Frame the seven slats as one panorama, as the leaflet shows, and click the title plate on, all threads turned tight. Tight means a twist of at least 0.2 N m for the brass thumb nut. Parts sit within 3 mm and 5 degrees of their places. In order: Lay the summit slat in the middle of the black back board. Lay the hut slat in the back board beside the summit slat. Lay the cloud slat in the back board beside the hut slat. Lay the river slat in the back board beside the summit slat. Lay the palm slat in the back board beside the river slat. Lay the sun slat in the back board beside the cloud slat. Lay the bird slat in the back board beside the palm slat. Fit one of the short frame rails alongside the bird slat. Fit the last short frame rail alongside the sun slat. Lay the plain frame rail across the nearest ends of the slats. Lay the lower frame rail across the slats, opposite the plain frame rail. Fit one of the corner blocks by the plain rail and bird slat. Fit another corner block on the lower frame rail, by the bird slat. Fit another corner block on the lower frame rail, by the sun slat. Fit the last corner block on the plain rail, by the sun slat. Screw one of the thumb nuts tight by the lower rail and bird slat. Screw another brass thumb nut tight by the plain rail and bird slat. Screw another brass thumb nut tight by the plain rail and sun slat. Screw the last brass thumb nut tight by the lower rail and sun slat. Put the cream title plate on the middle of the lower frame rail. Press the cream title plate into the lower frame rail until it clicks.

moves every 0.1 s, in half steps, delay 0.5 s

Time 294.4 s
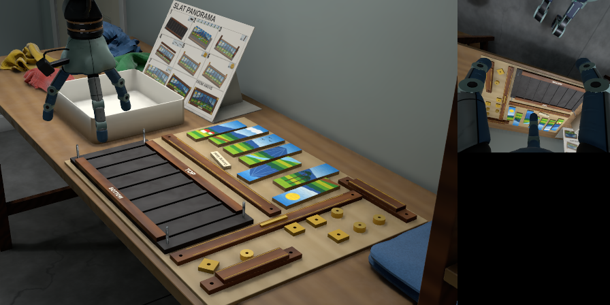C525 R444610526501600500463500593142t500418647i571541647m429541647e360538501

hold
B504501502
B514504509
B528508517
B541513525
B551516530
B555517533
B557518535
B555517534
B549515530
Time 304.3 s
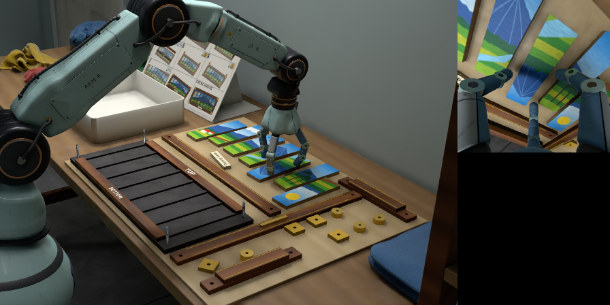C525 R535676617498600504560504420080t500452646i541524646m459524647e468578576

hold
R500516500
R503532499
R503530499
R500518500
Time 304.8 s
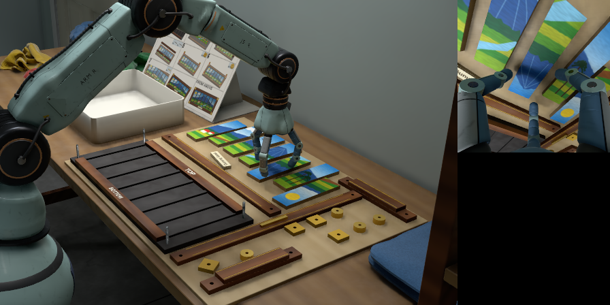C525 R532676614500600501560501420080t500452646i541524646m459524647e465573575

hold
R500504500
hold
hold
hold
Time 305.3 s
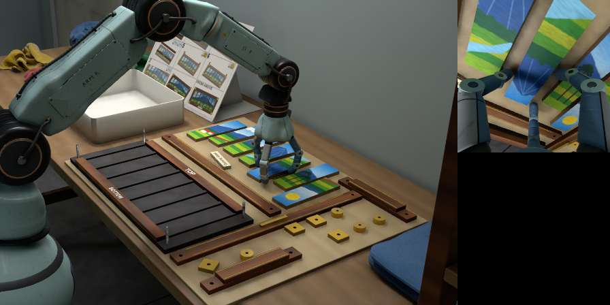C525 R532681614500600501560501420080t500452646i541524646m459524647e466575576

Rt500505500i496497500m504497500
hold
Rt500505500
Rt500505500i496498500m504498500
Rt500505500i496498500m504498500
Rt500500501m504498500
Rt500499500i500500501
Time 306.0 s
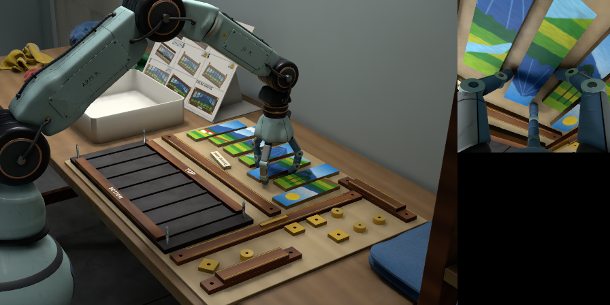C525 R532681614500600501560500420078t500454646i541524646m459524647e466575576

Rm504497500
Ri501500500m504497500
Rt500502500i499499500m501499500
R500504500501500503500t500506499i494496499m505497499
Rt500508498i490494498m508495498
hold
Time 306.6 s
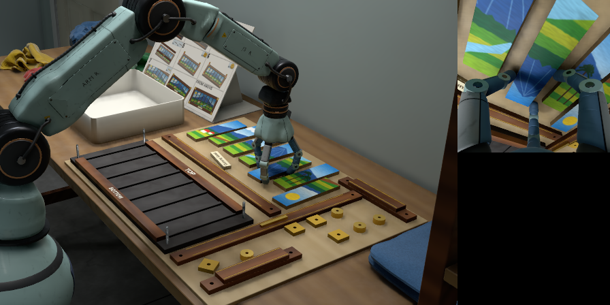C525 R532681614500600501560500420071t500458647i538522646m462522647e467575576

Rt500508499m507494499
Rt500509499i496495500
Rm503494500
Rt500508498i498495500
R499500502
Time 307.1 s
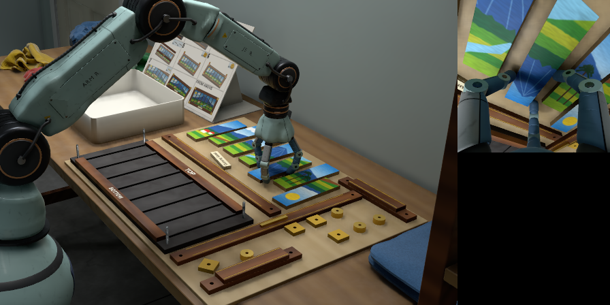C525 R532681614500600501560501420066t500459647i536522646m466521646e467575576

R499498502
R500492500t500508499i498494500m502493499
R500484500
R500468500
R500448500
R492434498500492500500i499494499m501494499
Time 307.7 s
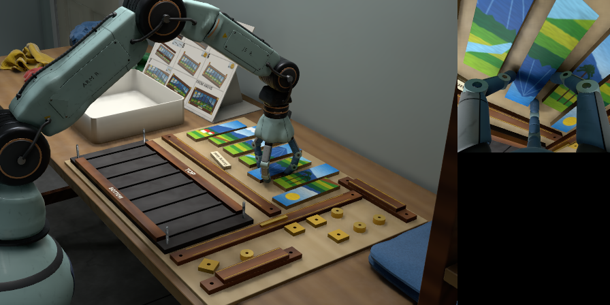C525 R532681614499600501560501420062t500459646i532521646m468520646e467576576

R479430497500480500500
R459442494500458500500
R437470488499430502500
R427490485499412502500i500494499m501494499
R429498486497404501500
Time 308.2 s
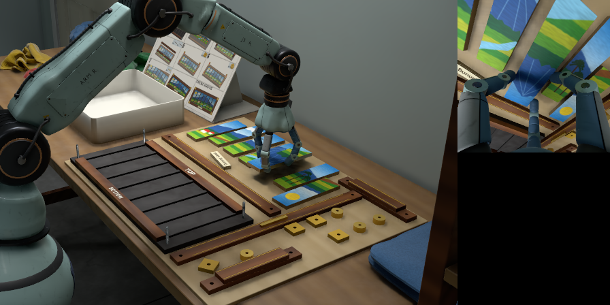C525 R532672614499600501561501421062t500458647i532520646m468519646e465573574

R432500485497398501500
R434500486499398502500
R437498488499398502500
R440498487497398501500
R439500489497400501500
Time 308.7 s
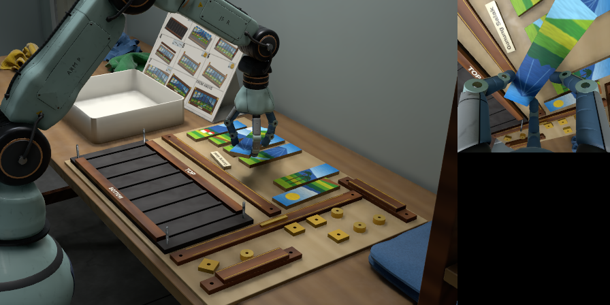C525 R518662612499600500594501467062t500458647i532519646m468519646e454561570

R439500489498400499500
R437500488500398500500
R436500485500400500500
R434500486498400499500
R430500484498398499500
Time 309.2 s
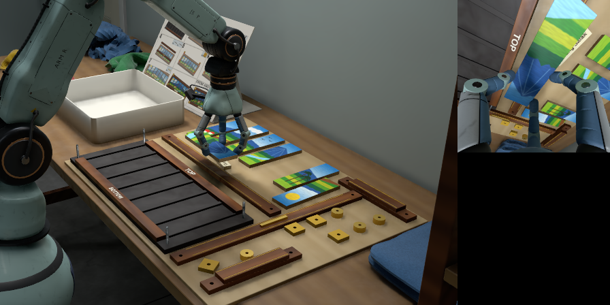C525 R500662608501600497581501558062t500457647i533519646m468519646e443552566

R427504485500404500500
R429514486502416501500
R443528489500438500500
R469542492500466500500
R488538497499486502500
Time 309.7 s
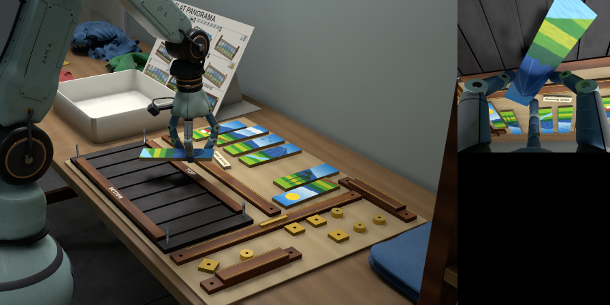C525 R482662605506600499500501600062t500457647i533519646m468519646e431545560

hold
hold
hold
hold
hold
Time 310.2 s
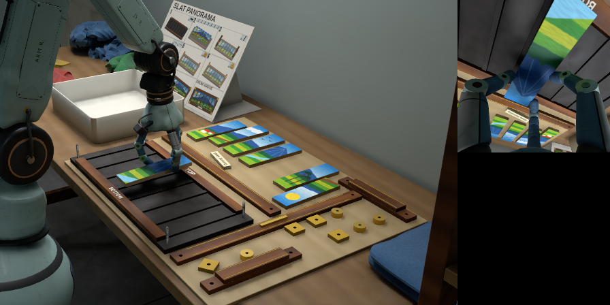C525 R468669602506600502445501584062t500457647i533519646m468519646e425542556

R502508501
R502516501499502502500
R502518501
R500516500
R498514499
R496512498
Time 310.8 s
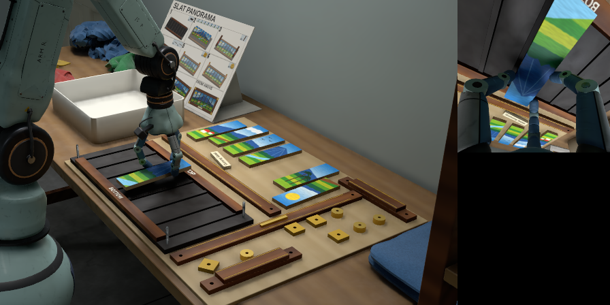C525 R468670602505600502445501583062t500457647i533519646m468519646e426543557

R496508498
R498506499
Ri495497499m505497499
hold
hold
